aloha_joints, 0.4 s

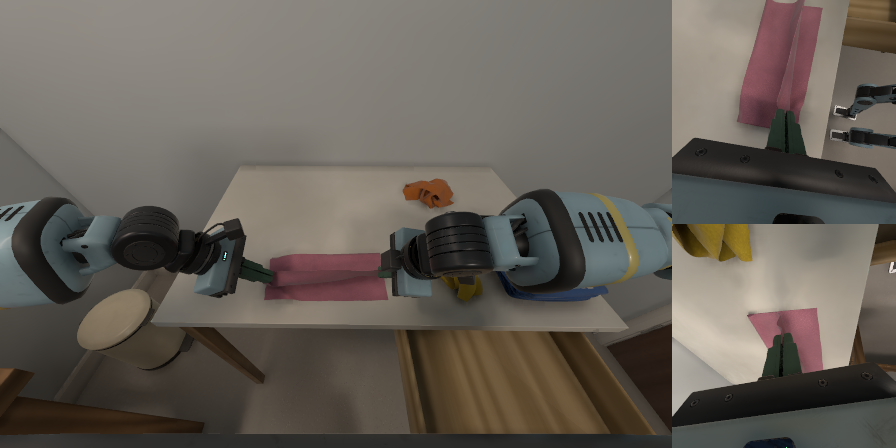R joints 118 43 -100 128 60 -67 3, 460 -103 882, 38 25 -89, -93 5 -38, 2. L joints 121 60 -106 125 89 -41 151, 447 146 884, 18 -57 -80, -98 -4 -19, 2. Torso joints 389. Base. Head 0 46. Camera 201 0 1293, 70 0 -72, 0 -100 0
[2.107, 1.048, -1.855, 2.180, 1.560, -0.718, 2.630, 0.01, 2.056, 0.744, -1.745, 2.242, 1.053, -1.170, 0.044, 0.02, 0.389, 0.000, 0.000, 0.000, 0.000, 0.801]

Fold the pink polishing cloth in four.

[2.052, 1.063, -1.920, 2.236, 1.344, -0.636, 2.753, 0.00, 1.958, 0.750, -1.803, 2.325, 0.774, -1.195, 0.175, 0.00, 0.389, 0.000, 0.000, 0.000, -0.001, 0.801]
